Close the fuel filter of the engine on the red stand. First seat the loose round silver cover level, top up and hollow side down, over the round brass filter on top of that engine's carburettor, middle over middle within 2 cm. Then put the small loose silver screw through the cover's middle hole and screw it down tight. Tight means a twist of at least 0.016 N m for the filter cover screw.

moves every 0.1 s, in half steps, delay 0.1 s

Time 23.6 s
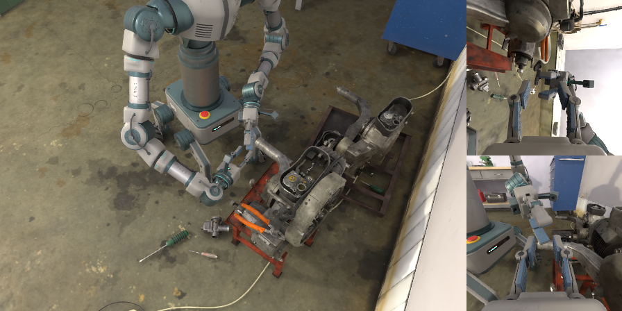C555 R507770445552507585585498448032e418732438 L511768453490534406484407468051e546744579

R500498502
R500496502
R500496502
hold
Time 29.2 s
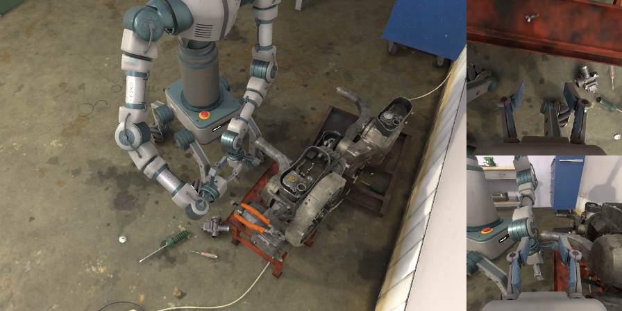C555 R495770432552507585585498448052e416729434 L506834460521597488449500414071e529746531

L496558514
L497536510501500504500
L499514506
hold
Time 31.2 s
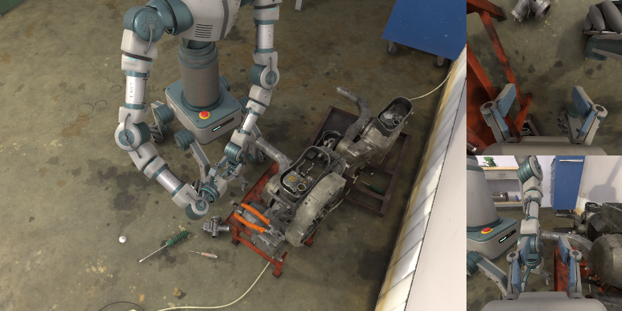C555 R495770432552507585585498448052e416729434 L499846459504600494445507583096e528738514

L500494502505604495500
L501494504505604495500e509490483
L505494505505602495500
L505494505505600495500
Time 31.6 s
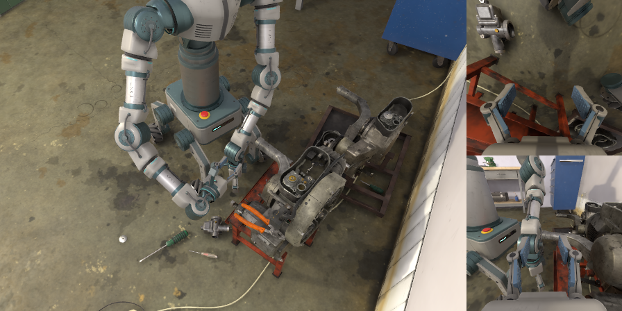C555 R495770432552507585585498448052e416729434 L500846459504600494520505598096e530737512

L505494507505596495500
L505494507503586496500
L505494505503564496500
L503496505502540498500
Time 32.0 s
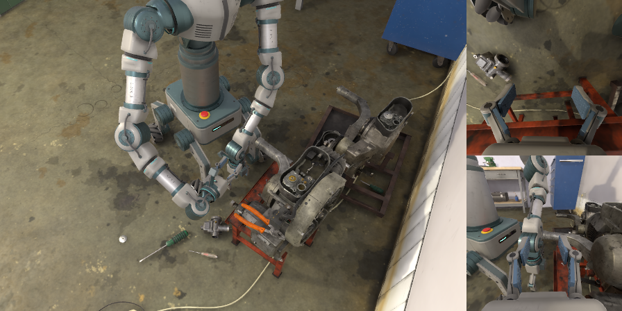C555 R495770432552507585585498448052e416729434 L501846460504600494577501564096e533735510

L500496502500520500500
L500496502
hold
hold
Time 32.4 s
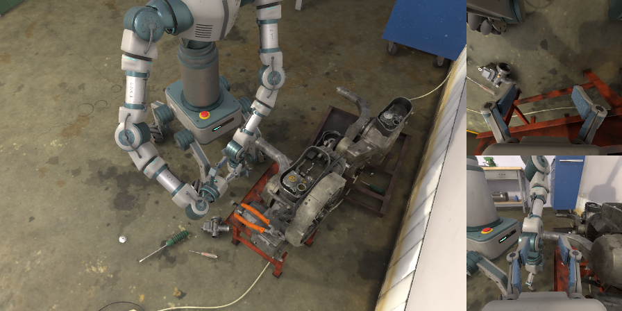C555 R495770432552507585585498448052e416729434 L501846461504600494585500553096e534735510

hold
hold
hold
L500494502
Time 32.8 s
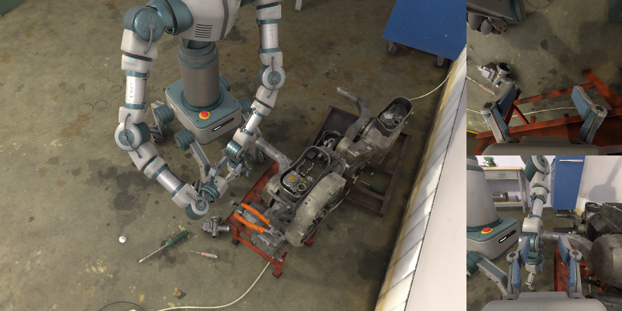C555 R495770432552507585585498448052e416729434 L501846461503600494585500553096e534735510

hold
hold
hold
L497498508504500501500
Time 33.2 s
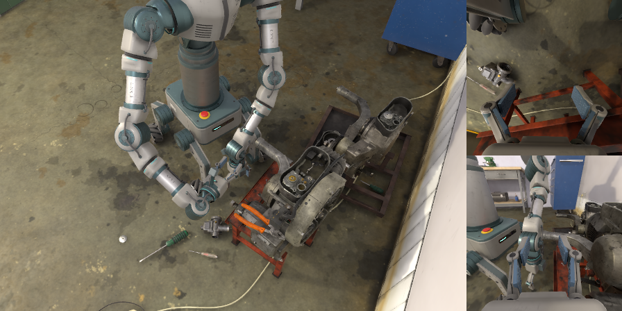C555 R495770432552507585585498448052e416729434 L501845461503600494585500553096e535735510

L494498515508500503500
L486498524513500508500
L483498532517502511500
L478500539520502513500
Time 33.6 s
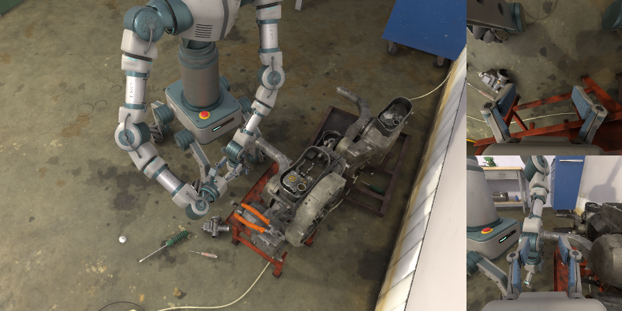C555 R495770432552507585585498448052e416729434 L499846464500600501585500553096e534735510

L477502543524502514500
L477502545524504516500
L477500545524504516500
L479500543522502514500
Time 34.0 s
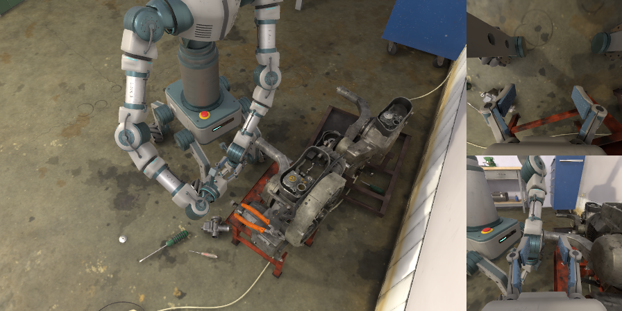C555 R495770432552507585585498448052e416729434 L494847473489598519586500550096e530736511

L480498535519502511500
L486496528515502508500
L491496519509500505500
L496496512506500503500
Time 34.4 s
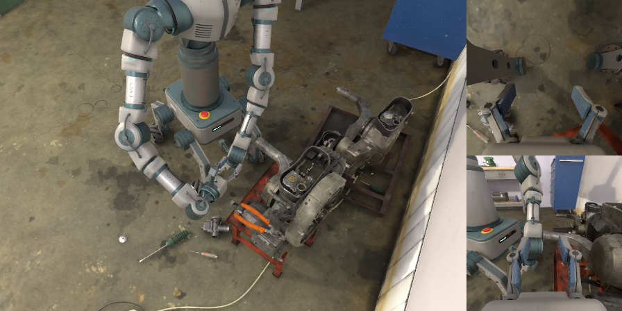C555 R495770432552507585585498448052e416729434 L490847480482593531587500549096e524736511

hold
L500494502
hold
hold
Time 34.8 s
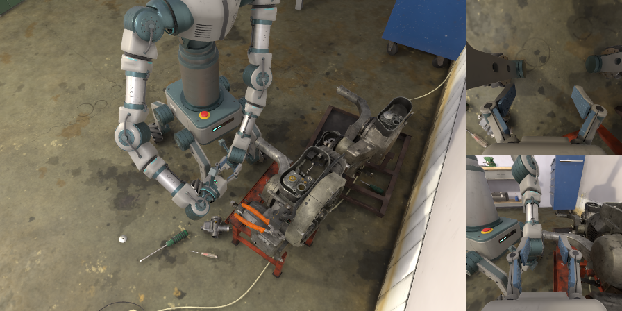C555 R495770432552507585585498448052e416729434 L490848481481592533587500549096e521736511

hold
hold
L504494503
hold
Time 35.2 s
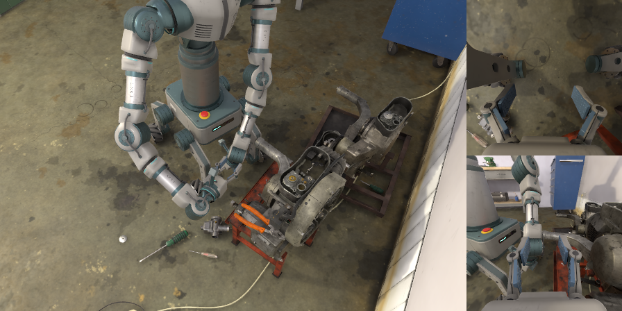C555 R495770432552507585585498448052e416729434 L490848481481593533587500549096e521736511

hold
hold
L501494496496488497500
L504494488495474493500
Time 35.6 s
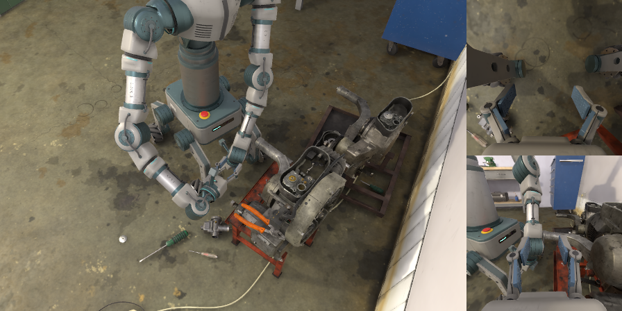C555 R495770432552507585585498448052e416729434 L490847480481593533587500550096e522736511

L509494479492454489500e538502504
L511494469488436486500e546500505
L514494464486422484500e543502511
L514494462487416482500e530506513
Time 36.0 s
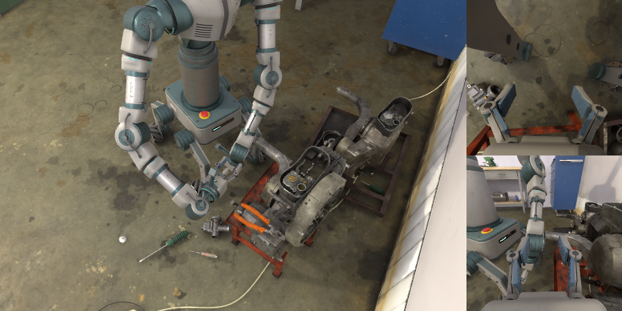C555 R495770432552507585585498448052e416728434 L492847475480596519561497579096e531737512

L514494462489410482500e519506511
L513494466491406482500e505506507
L512494472494404485500
L510494475498402488500
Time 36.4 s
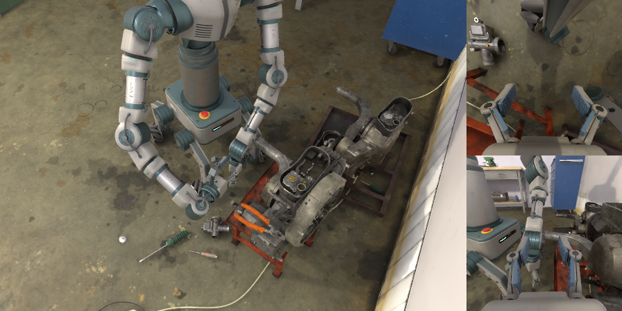C555 R495770432552507585585498448052e416729434 L495846467488599500497499600096e536738515

L511496479500400488500
L509494481500400490500
L511496483497402491500
L512498486495402493500
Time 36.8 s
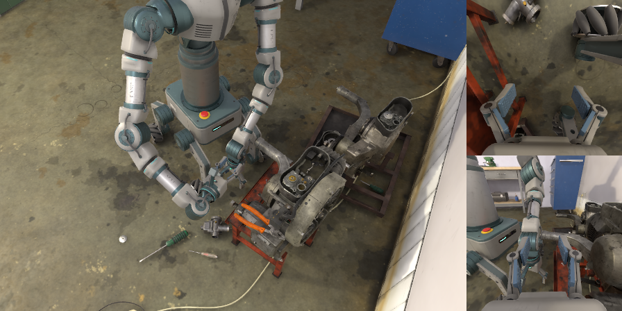C555 R495770432552507585585498448052e416729434 L497846462498600495430502571096e532739516

L511500492488402496500e483506505
L513502494482400497500
L513504496480402501500
L514506500478404501500
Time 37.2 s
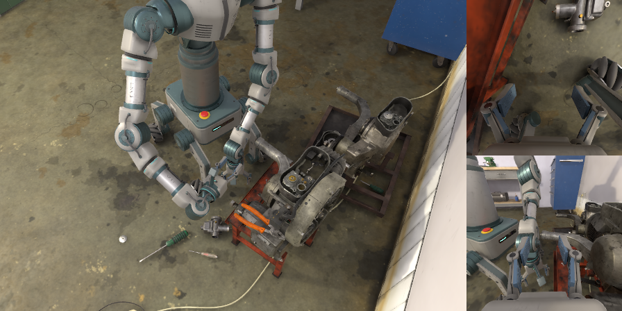C555 R495770432552507585585498448052e416729434 L500847459506599487400507505096e528741518

L516506500478410501500
L512504500480420501500
L508502499484440500500
L504500501490462498500
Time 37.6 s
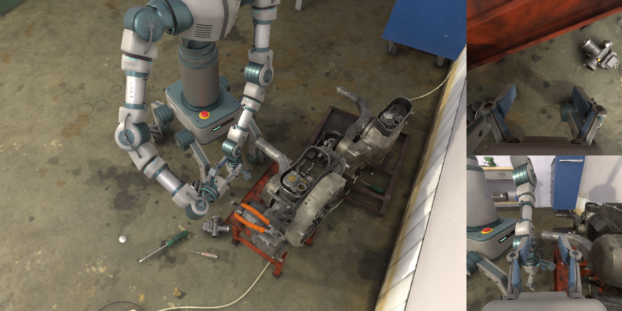C555 R495770432552507585585498448052e416729434 L503849459516597480417502444096e524743523

L504496501496482499500
L500496502498494500500
L500496502
hold
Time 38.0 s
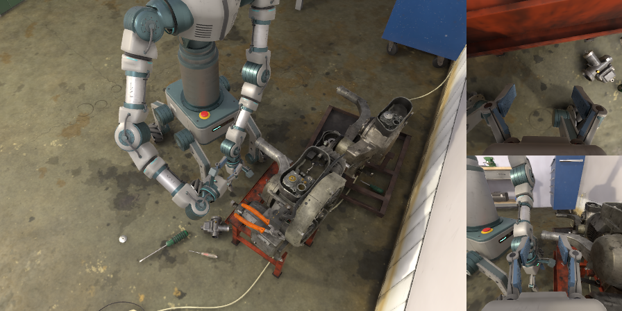C555 R495770432552507585585498448052e416729434 L503849458519596479425500434096e521742523

L500494502500500500492
L498484502500502502500
L495470505500504502485e532508515
L491452509502508500500e543510525
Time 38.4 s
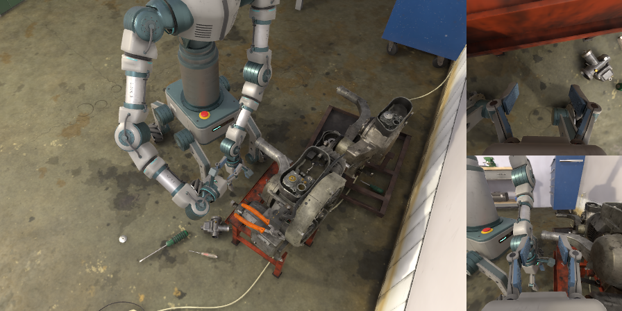C555 R495770432552507585585498448052e416729434 L503847459518596479425500434083e522743524

L485432508504510503492
L480412511504512503500
R500496502 L478398515504516503496
L479392519506518503500e547500521
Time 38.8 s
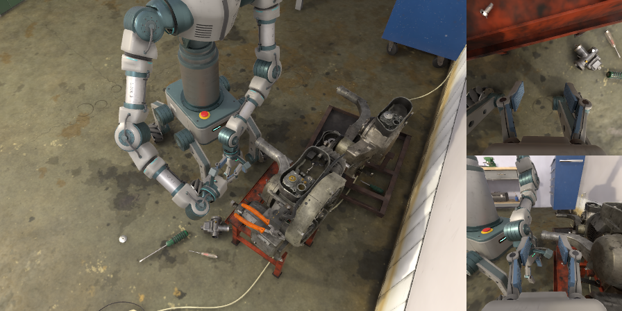C555 R495770432552507585585498448052e416729434 L499831461515597479419500441070e533745532

L483392522506520503500e549494514
L493398533508528503500e550492514
L503406547508534503500e558490519
L517418561510542502500
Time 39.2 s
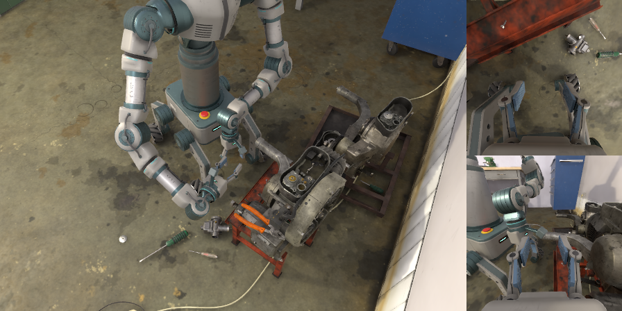C555 R495770432552507585585498448052e416729434 L497809468509598481410500457070e544745537

L529426573510548502503
L536430580510552502500
L540434585512556502507
L545446588510558500500e588456534
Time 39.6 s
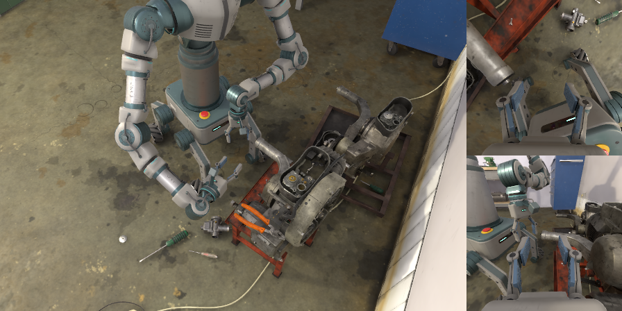C555 R495770432552507585585498448052e416729434 L503793484501599486400500492075e560741545

L549458590508560501505e589446540
L554470593506562501500e587440552
L558482594504564501505e583432563
L562496595502566502500e578422573
